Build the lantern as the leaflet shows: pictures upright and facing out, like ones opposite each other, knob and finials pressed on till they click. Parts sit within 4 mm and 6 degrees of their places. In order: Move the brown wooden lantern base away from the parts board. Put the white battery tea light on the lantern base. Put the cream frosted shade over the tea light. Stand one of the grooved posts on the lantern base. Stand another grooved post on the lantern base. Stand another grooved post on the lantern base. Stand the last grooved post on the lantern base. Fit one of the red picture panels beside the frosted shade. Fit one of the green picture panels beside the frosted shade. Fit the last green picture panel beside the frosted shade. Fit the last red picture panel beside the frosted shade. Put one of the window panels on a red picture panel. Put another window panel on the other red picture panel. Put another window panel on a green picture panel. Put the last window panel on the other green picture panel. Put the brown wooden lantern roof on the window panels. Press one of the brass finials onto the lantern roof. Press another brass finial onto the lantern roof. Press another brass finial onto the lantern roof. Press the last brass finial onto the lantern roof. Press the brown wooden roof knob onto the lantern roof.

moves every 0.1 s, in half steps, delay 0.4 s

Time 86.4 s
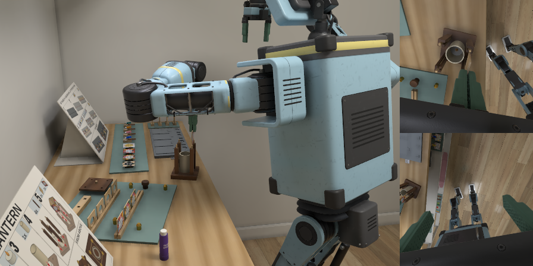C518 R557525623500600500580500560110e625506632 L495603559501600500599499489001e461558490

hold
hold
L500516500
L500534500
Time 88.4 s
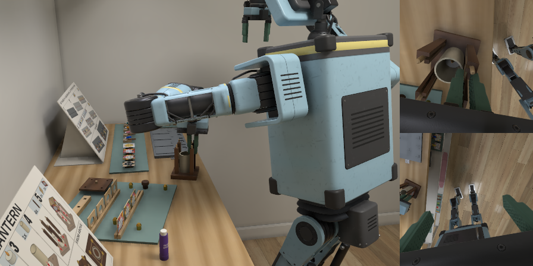C518 R558525623500600500580500560110e625506632 L496624559501600500599499489010e462566489

L500458500
L500440500
L498434497500498500504
L483448473
L464472445
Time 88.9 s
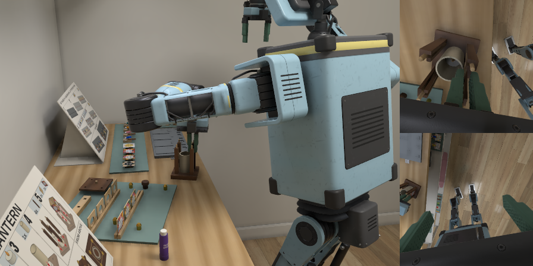C518 R557525623500600500580500560110e625506632 L496621559501600500599499489010e462565489

L450496425e506476403
L444514417
L440522415
L442526414
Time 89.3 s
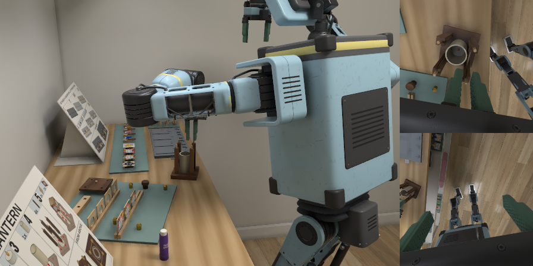C518 R558525623500600500580500560110e625506632 L492608553501600500599499490014e461559482

L442526414
L442526414
L440526415498498501500
L442526416
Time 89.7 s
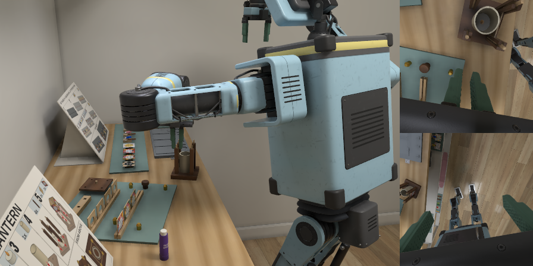C518 R557525623500600500580500560110e625506632 L481612537501600501599499490014e464556464

L443526415
L442524414
L442526416
L446528423e530486467
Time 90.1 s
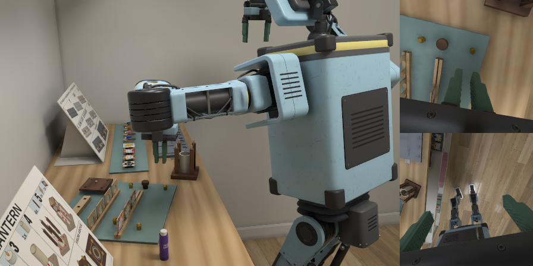C518 R558525623500600500580500560110e625506632 L466618516500600500600500490014e475549440

L460528443e520496479
L476528466
L490518485
L497504495
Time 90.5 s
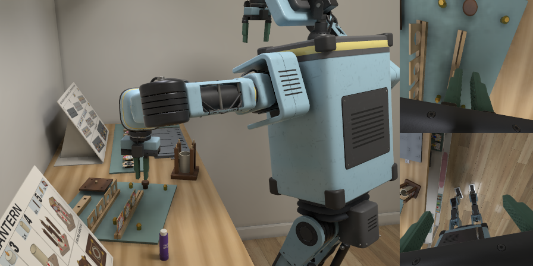C518 R558525623500600500580500560110e625506632 L455623500500600500600500490014e482545432

L500500500
hold
hold
hold
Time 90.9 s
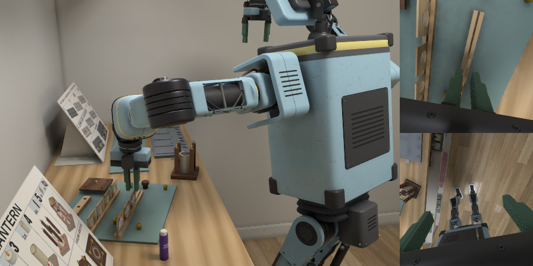C518 R557525623500600500580500560110e625506632 L451628493500600500600500490014e484544430

L500506500
L500512500
L500514500
L500514500
L500510500
L498506501
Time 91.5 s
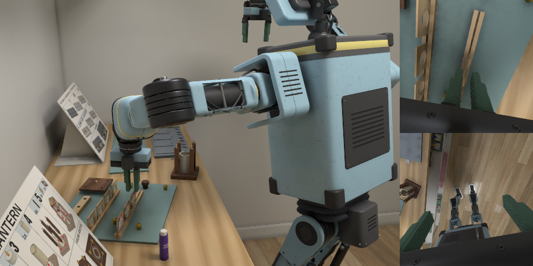C518 R558525623500600500580500560110e625506632 L451629493500600500600500490014e484544430

hold
L500502500
L500500500501500502486
hold
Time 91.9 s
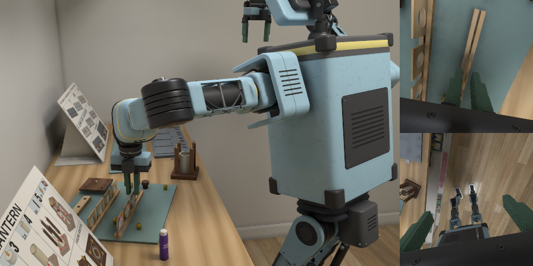C518 R558525623500600500580500560110e625506632 L451631493500600500600500490014e484545430

hold
hold
hold
hold
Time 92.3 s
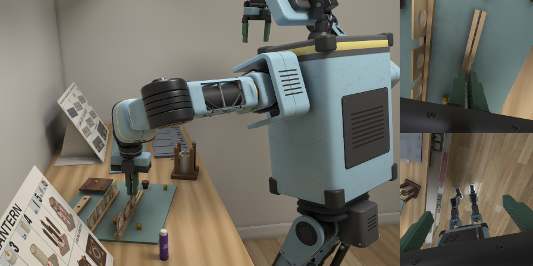C518 R557525623500600500580500560110e625506632 L451632493499600500600501490002e484545430

L500486500
L500470500
L502452499
L504440502500502500500
L516444523499512498500
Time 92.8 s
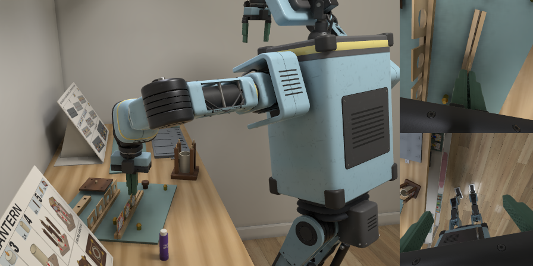C518 R558525623500600500580500560110e625506632 L451631493500600500600500490001e484545430

L528456544499526498500
L532470556500534500500
L532476556500536500500
L531480551500536500500
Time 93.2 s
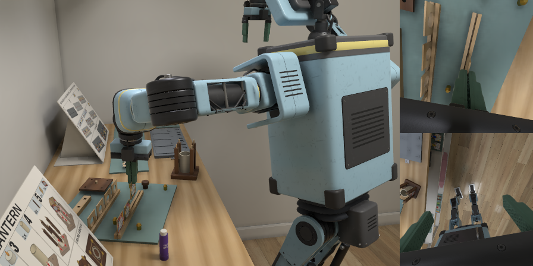C518 R558525623500600500580500560110e625506632 L451620494499600500599501489001e486543428

L530482547500538500500
L529484545500538500500
L528484544500538500500
L528484544500536500500
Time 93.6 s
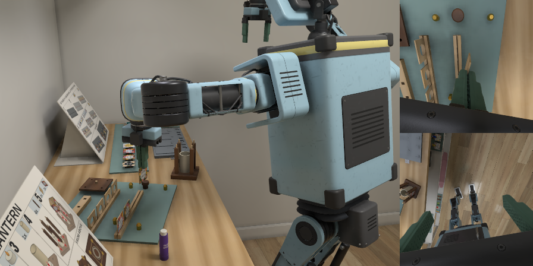C518 R557525623500600500580500560110e625506632 L458614505500600500593500464001e482544432

L527484542500536500500
L525484543500538500500
L525484543500538500500
L527484542500536500500
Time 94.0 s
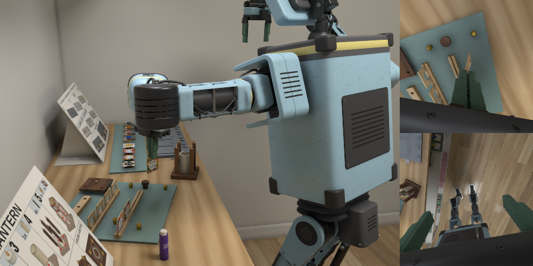C518 R558525623500600500580500560110e625506632 L465610515500600500579500439001e477547438

L526484541500536500500
L524484542500538500500
L527484542500538500500e478506549
L528484544498536501500
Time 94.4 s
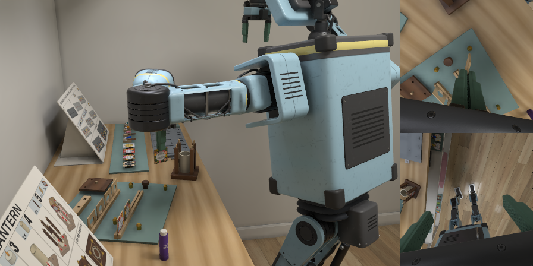C518 R558525623500600500580500560110e625506632 L470606525500600500559500419001e472550446

L528482547498536501500
L529482548500538500500
L533482550500538500500
L533482555500536500500
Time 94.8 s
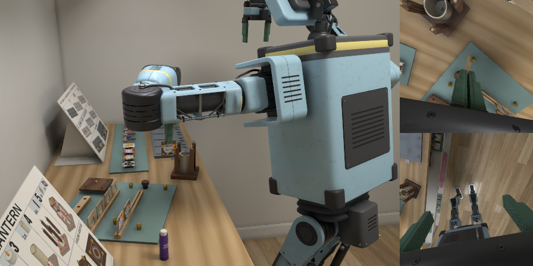C518 R557525623500600500580500560110e625506632 L476603534500600500534500406001e467553456

L533484555500534500500
L527502542500526500500
L517518527500516500500
L506516513
